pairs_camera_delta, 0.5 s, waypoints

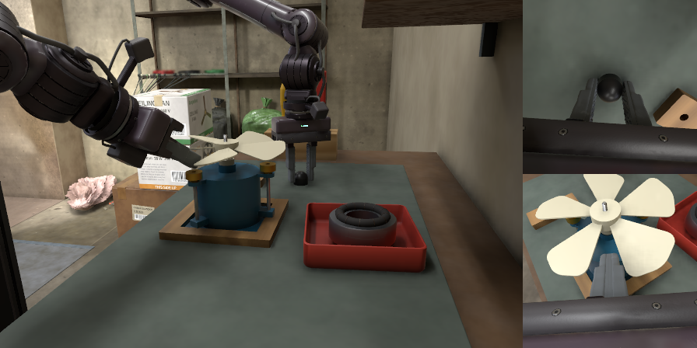R -103 -22 600, 56 36 75, 75 17 -64, 0. L 81 2 862, 3 96 28, -98 8 -20, 29. Base. Camera 1131, -3 -96 -29

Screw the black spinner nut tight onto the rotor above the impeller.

R: position x=+0 y=-1 z=+0 grip=+1 | L: position x=-20 y=-76 z=-48 rotation rx=-0.5 ry=-18.5 rz=-5.7 grip=-28 | base forward=+0 left=+0 turn_left=+0.0
